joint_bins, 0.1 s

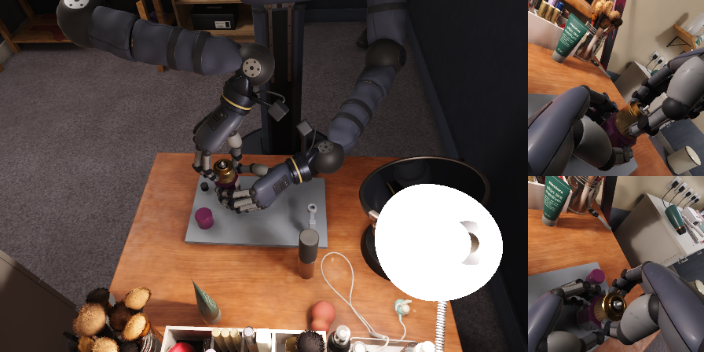R joints 77 33 -97 106 49 -107 135, 510 -182 114, 1 0 -100, 49 -87 0, 36, tips 14 20 124, 24 71 125, 7 71 125, -10 43 56, -22 42 51. L joints 31 2 -47 60 108 -37 -8, 511 -179 71, -40 -89 -22, -91 41 0, 46, tips 15 -15 125, 21 -76 125, 4 -76 126, -12 -76 122, -27 -71 109. Torso joints 698. Camera 991 -106 674, -63 1 -78, 8 100 -5

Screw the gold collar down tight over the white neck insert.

128 127 127 126 130 128 131 103 128 127 128 128 129 128 128 129 128 128 128 128 128 128 128 128 127 129 127 129 127 127 83 128 128 128 128 128 128 128 128 128 128 128 128 128 128 128 129
